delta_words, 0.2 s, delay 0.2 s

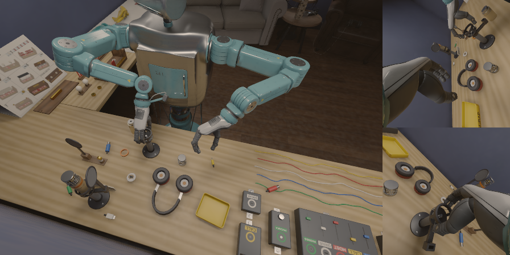R -199 670 460, -1 100 1, -26 1 -96, 64, tips 15 6 124, 21 85 125, 4 86 126. L 56 591 344, -8 92 -39, 97 17 20, 42, tips 15 -18 125, 21 -75 126, 4 -76 125. Base. Camera 823, 0 80 60, 100 0 0

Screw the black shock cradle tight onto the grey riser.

R away 4 ccw 48 open 1t500501500i500501500m500501500 L right 0 tipaway 0t500500500i500500500m500500500 B500500500
